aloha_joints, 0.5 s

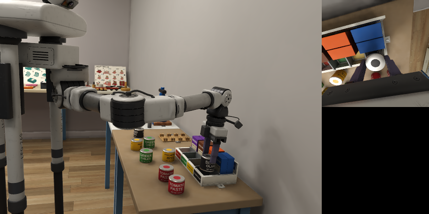R joints 49 90 -86 93 -87 98 -155, 769 -29 95, -8 -2 -100, 32 -95 0, 53. Torso joints 607. Base. Camera 621 -958 452, -4 98 -20, 100 6 6
[0.851, 1.577, -1.501, 1.618, -1.523, 1.714, -2.701, 0.48, 0.607, 0.000, 0.000, 0.000]

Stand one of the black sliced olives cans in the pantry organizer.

[0.871, 1.545, -1.524, 1.648, -1.573, 1.654, -2.695, 0.45, 0.607, 0.000, 0.000, 0.000]
